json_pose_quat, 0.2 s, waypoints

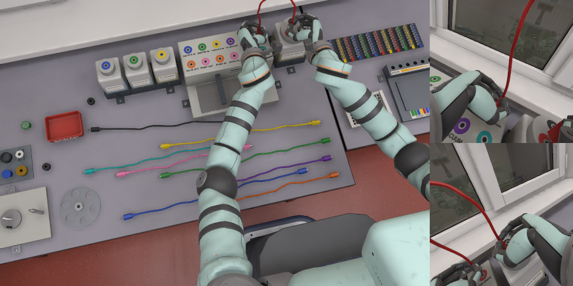R 692 -69 905, 66 61 -44, 67 -74 -3, 0, tips 14 32 90, 16 47 92, 5 38 53. L 727 -5 858, 57 -70 -44, -76 -64 4, 0, tips 14 -32 90, 15 -47 92, 5 -37 53. Base. Camera 187 246 1801, 25 -6 -97, -22 -98 0
{"right": {"position": [0.692, -0.069, 0.905], "rotation": [0.203, -0.795, -0.296, -0.489], "gripper": 0.000, "thumb": [0.014, 0.032, 0.090], "index": [0.016, 0.047, 0.092], "middle": [0.005, 0.038, 0.053]}, "left": {"position": [0.727, -0.005, 0.858], "rotation": [0.238, 0.772, -0.349, 0.475], "gripper": 0.000, "thumb": [0.014, -0.032, 0.090], "index": [0.015, -0.047, 0.092], "middle": [0.005, -0.037, 0.053]}, "base": [0.000, 0.000, 0.000]}

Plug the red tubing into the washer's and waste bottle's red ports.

{"right": {"position": [0.690, -0.070, 0.901], "thumb": [0.016, 0.037, 0.089], "index": [0.017, 0.042, 0.090]}, "left": {"position": [0.727, -0.004, 0.852], "thumb": [0.015, -0.036, 0.088], "index": [0.016, -0.042, 0.089]}}
